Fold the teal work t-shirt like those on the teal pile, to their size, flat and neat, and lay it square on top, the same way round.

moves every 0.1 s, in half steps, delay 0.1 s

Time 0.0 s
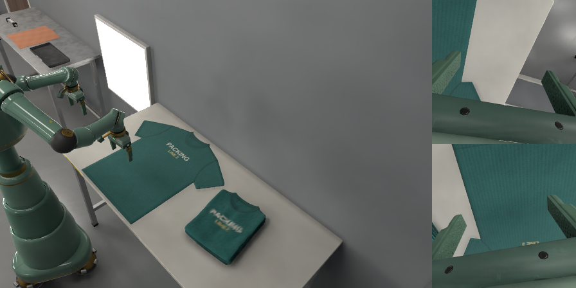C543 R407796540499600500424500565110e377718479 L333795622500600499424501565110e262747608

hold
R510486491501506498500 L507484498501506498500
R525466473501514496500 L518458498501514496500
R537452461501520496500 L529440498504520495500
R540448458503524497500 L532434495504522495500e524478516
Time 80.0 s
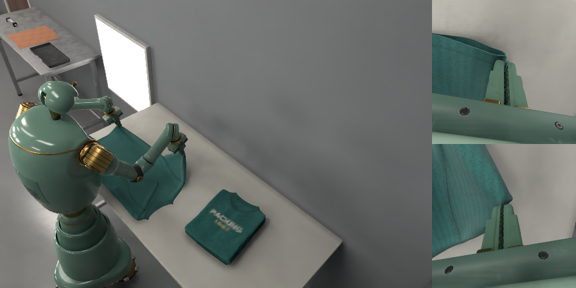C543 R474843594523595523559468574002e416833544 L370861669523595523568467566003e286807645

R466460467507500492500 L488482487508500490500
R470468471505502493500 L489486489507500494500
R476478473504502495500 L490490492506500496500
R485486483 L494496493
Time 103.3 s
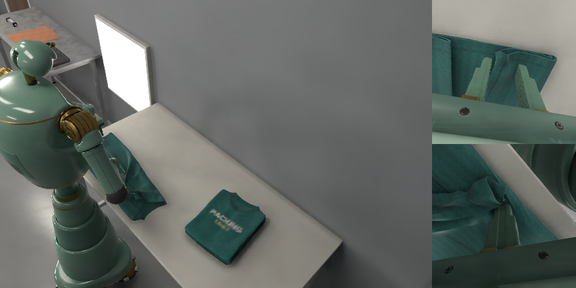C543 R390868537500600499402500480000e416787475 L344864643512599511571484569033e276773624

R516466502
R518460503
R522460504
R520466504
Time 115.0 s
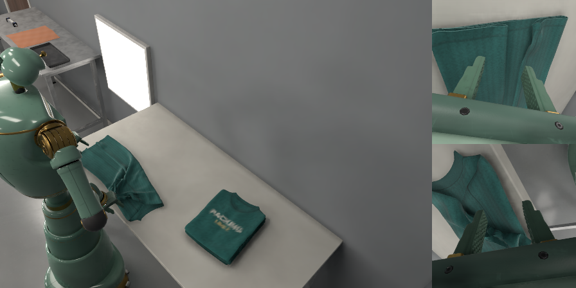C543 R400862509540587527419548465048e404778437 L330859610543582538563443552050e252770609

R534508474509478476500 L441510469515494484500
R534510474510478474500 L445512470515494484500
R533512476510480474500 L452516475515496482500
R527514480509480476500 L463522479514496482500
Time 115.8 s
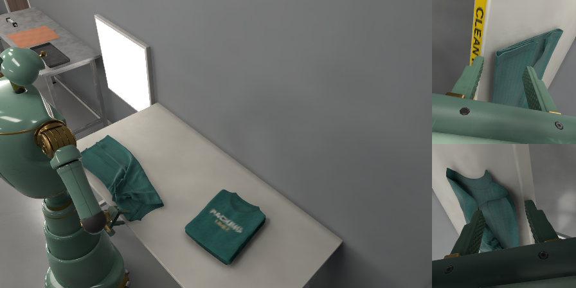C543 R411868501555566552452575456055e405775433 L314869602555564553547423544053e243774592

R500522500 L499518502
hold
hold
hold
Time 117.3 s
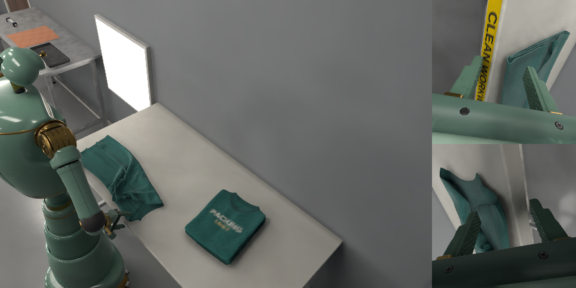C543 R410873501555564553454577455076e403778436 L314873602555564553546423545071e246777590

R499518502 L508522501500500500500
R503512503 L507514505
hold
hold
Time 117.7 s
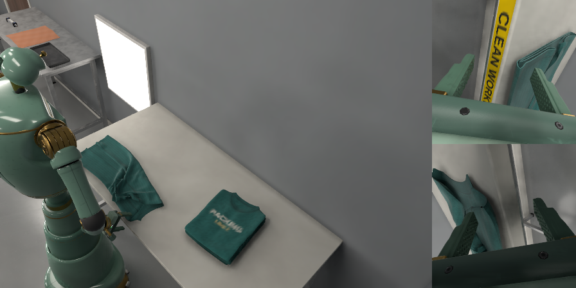C543 R410876501555564553454577455075e402780438 L315876602555564553546423545076e248780588

hold
hold
R500500500
R500502500 L500502500
R498506499 L498506499
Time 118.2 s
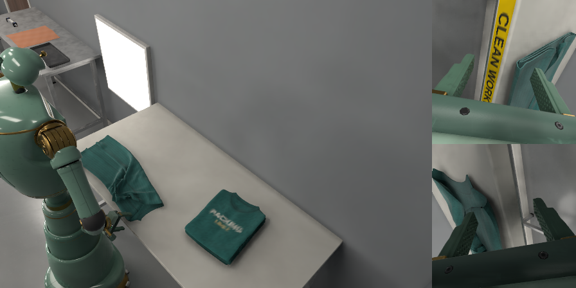C543 R410876501555564553454577455075e402780438 L315876602555564553546423545076e248780588

R500510500499502502500 L498510499
R500512500 L498510499501500503500
R500512500 L498510499
R498512499 L500510500
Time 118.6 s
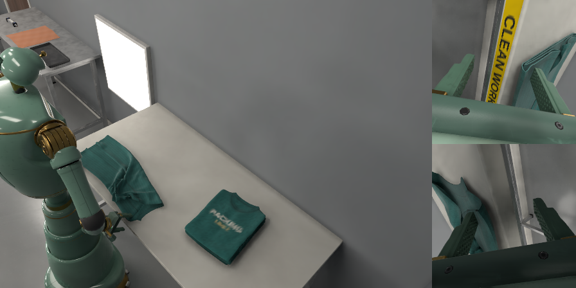C543 R410878501555565553453576456075e401781439 L314878602555565553547424545076e249781587

R500512500 L500510500
R500508500 L500508500
hold
R500500500 L500498500
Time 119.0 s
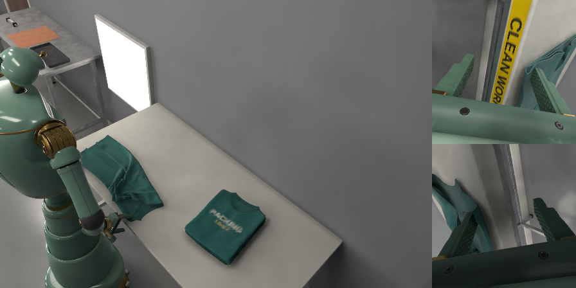C543 R410880501555564553453576456076e400782441 L314880602555564554546423544077e251782587

hold
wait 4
R500500500
R499500497 L498500499
R495500496498498499500 L497500497498502499500
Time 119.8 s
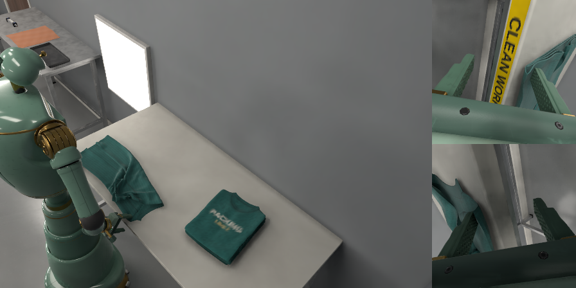C543 R410880501555565553453576456076e400782441 L314880602555564553547424545077e250782587

R494500493498498499497 L494500493498502499497
R490500492 L491498490
R489498489500500500495 L487498489500500500493
R489496489 L487496489
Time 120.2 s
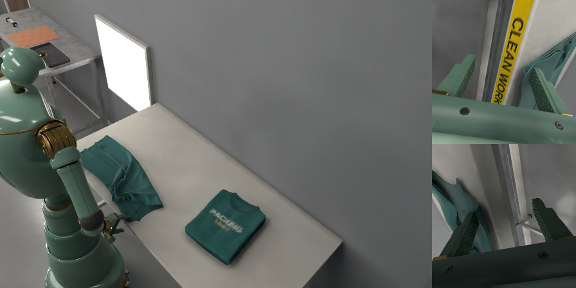C543 R409879500555564553454577455069e400782440 L313879601556564553547423544069e250781587

R490498487499500502491 L488496487500500500491
R489496489 L490494487
R489496489497500501492 L490496487497500501492
R492494493 L490496492
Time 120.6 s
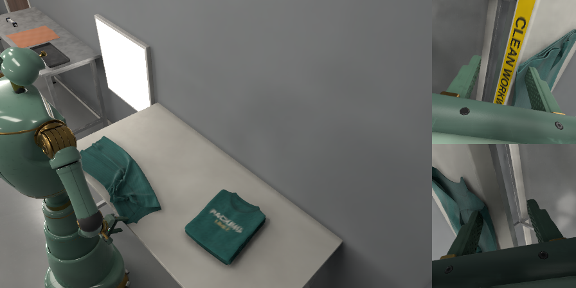C543 R407878498555564553454577456054e399781438 L311878599556564553546423544053e248780586

R496498494499500502497 L492498493499500502497
R497498497
L499498497
hold
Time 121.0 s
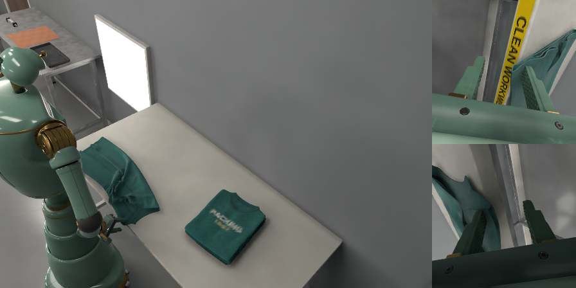C543 R405877497555564553454577455050e399781437 L310877597555564553547423544050e246780585

hold
hold
R502498501500500500492 L501498503500498500492
R503494503500500500483 L503496503500498500484
R505492504 L503494503
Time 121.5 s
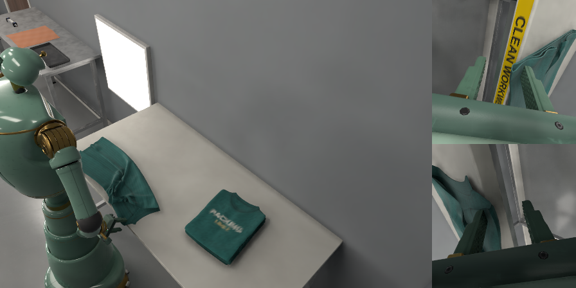C543 R406876497556563554454577456036e399780437 L310876598555564554546423544036e246779586

R504498501497500501492 L502498501497500501492
R503496503 L503496503
R503500503497500501494 L501498503497500501493
R504498501 L502496501
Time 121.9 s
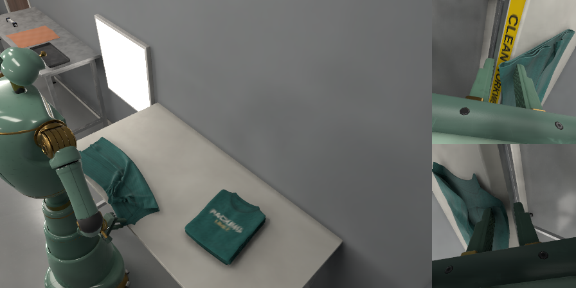C543 R407875498556564553454577456022e400780436 L311875598555564553546423544022e246779586

R502498501499500502493 L502498501499500502492
R502496501 L502496501
R502498501497500501493 L500498500497500501495
R502494501 L500496500
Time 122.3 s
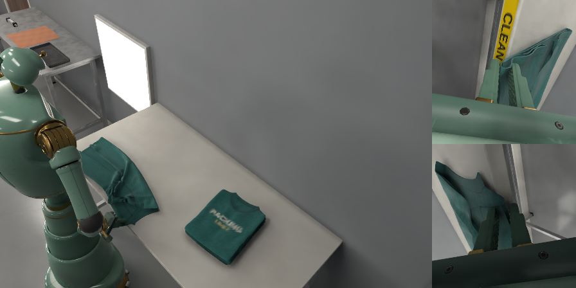C543 R407873498556564554454577456009e401779436 L311874599555564554546423544010e245778587

R502496501499500502497 L500496500497500501497
R502496501 L501494503
R502498501499500502503
L500498500500500500503
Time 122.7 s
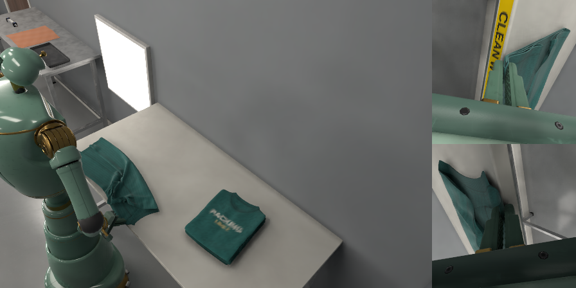C543 R407873498555564553454577455005e401778435 L311872599555564553546424545005e244777588

hold
L500500500500500500497
L500500500
R500500500500500500495
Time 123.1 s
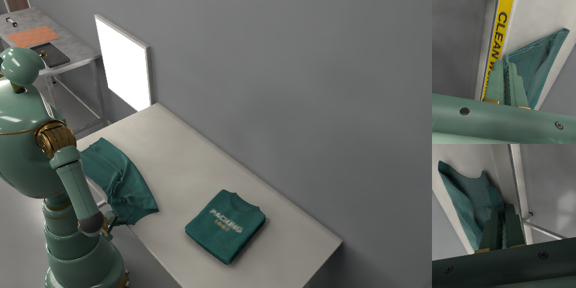C543 R407872498555565553453576455006e402778435 L311872599555564553546423545004e244777588

hold
hold
L498502499500500500490
hold
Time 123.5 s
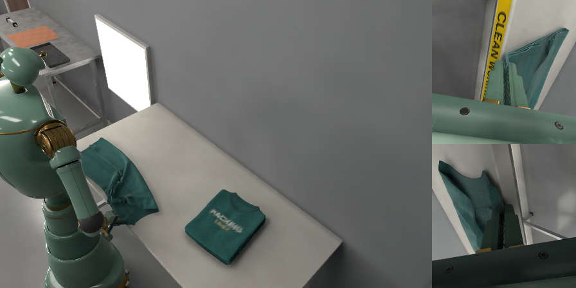C543 R407872498555565553453576455004e402778435 L311872599556564553546423545004e244777588

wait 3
R500498500 L501500498
R500490500e487490490 L500492500e495490490
R500476500e475476486 L500478500e491476479
R498462499e472462485 L498462499e490462477
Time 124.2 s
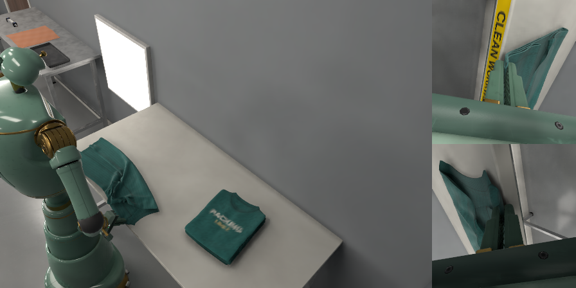C543 R407872498555565553453576455004e401777434 L311871599555564553546423545004e244776587

R500452500e474454484 L498450499e487454478
R501442498e478450481 L500442500e484448481
R500446500e481452484 L500446500e488452482
R500454500e484456492 L500454500e493458484
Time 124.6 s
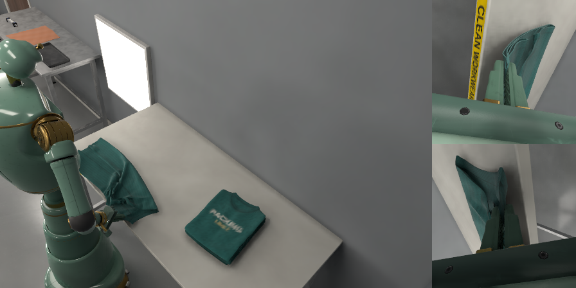C543 R407862498555565553453576455004e396768430 L311862599555564553546423545004e241767583

R500458500e485460494 L501458498e497460486
R498458499e485458494 L500458500e496458488
R498458499e485458494 L500458500e496458488
R500460500e484460496 L498460499e498460489
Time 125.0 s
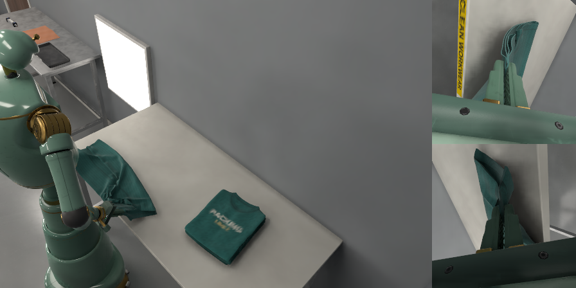C543 R407853498555565553453576455004e393759429 L311852599555564553546423545004e240758580

R500458500e484458496 L500458500e496458488
R500456500e483456493 L500456500e497458486
R500456500e481458495 L500456500e496458483
R500460500e478460496 L498460499e498460482
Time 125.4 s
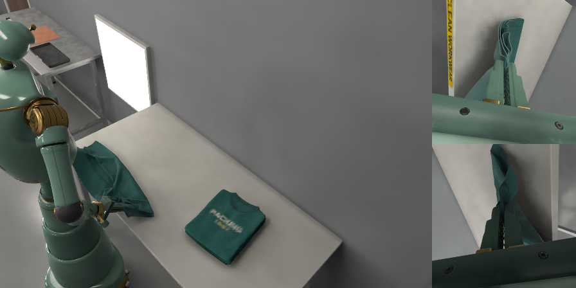C543 R407844498555565553453576455004e389750427 L311844599556564553546423545004e239750577

R501470498e478464502 L500470500e505464481
R498484499e478478502 L500484500e505480483
Re486492499 Le501492487
R500498500
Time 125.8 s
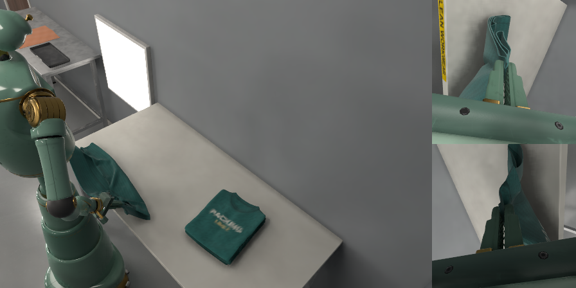C543 R407838498555565553453576455004e385743428 L311837599556564553546423545004e239743573

hold
hold
hold
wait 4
R508492501 L503492508499500502500
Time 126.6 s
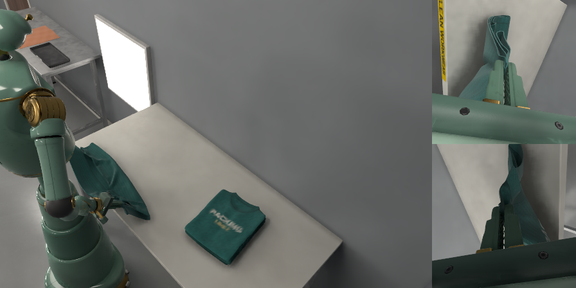C543 R407838498555565553453576455004e384744427 L311837599556564553546423545004e239743573

R517484505 L506484517
R529478507 L509476527
R538472508499500502500 L512468535
R547462512497500501500 L516460543499500502500
